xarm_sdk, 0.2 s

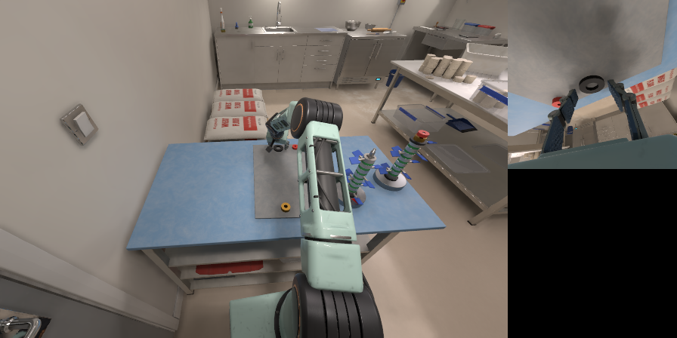R 800 -134 39, 52 -24 -82, 42 91 0, 68. Base. Camera 0 123 680, 70 -10 -71, -15 -99 0
arm.set_servo_cartesian([799.8, -134.2, 38.9, 180.0, 34.9, 155.0])
arm.set_gripper_position(420)
base.move(0.0, 0.0, 0.0)

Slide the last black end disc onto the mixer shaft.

arm.set_servo_cartesian([803.1, -136.2, 34.2, 179.9, 35.1, 155.0])
base.move(-0.1, -0.2, 0.0)
